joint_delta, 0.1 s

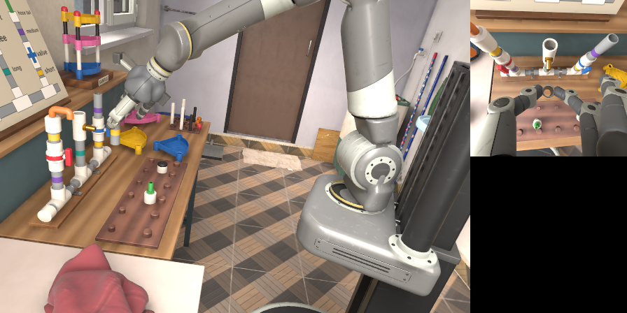R joints -26 15 -19 109 12 26 61, 691 115 216, 56 13 -82, 27 -96 4, 17, tips 0 -22 175, 30 102 174, 0 19 177, -30 103 173. Torso joints 646. Base. Camera 122 792 544, 29 -86 -42, -91 -38 15

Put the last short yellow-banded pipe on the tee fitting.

R487508482428456575512485t500527488i500499500m500462479r500505496 B500500500
